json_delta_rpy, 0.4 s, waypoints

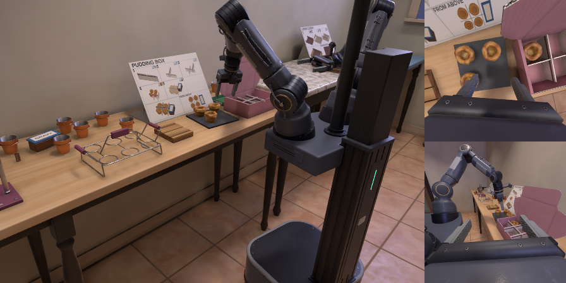R 338 -231 247, 19 98 -7, 98 -18 11, 110. L 476 169 130, 26 0 -97, -20 -98 -5, 76. Base. Camera -699 1095 598, 73 -53 -44, -58 -82 3

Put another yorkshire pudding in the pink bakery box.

{"right": {"position": {"x": 0.1, "y": -0.1, "z": -0.1}}, "left": {"position": {"x": -26.7, "y": 80.8, "z": -5.9}, "rotation": {"roll": -2.8, "pitch": -1.4, "yaw": 12.8}}}
